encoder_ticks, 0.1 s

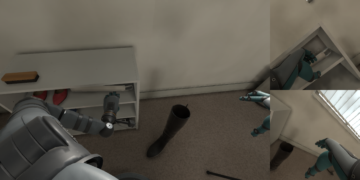R joints 85 61 -87 111 -114 37 -154, 510 -124 705, 25 18 -95, 78 55 31, 96, tips 15 -12 123, 21 106 124, 4 106 125, -13 107 122, -28 104 102. L joints 1 65 -59 112 -40 -83 123, 368 377 494, 47 37 -80, -63 -49 -60, 38, tips 15 -20 124, 21 -73 126, 4 -73 125, -12 -74 122, -28 -76 109. Torso joints 435. Camera 114 48 1073, 51 40 -76, 62 -79 0
3015,2743,1055,3317,751,2470,295,96,15,-12,123,21,106,124,4,106,125,-13,107,122,-28,104,102,2055,2786,1377,3317,1589,1108,3450,38,15,-20,124,21,-73,126,4,-73,125,-12,-74,122,-28,-76,109,435

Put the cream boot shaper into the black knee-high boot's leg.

3015,2743,1055,3317,751,2469,295,96,15,-12,123,21,106,124,4,106,125,-13,107,122,-28,104,102,2057,2787,1379,3313,1591,1113,3451,38,14,-20,124,21,-73,126,4,-73,125,-12,-74,122,-28,-76,109,435
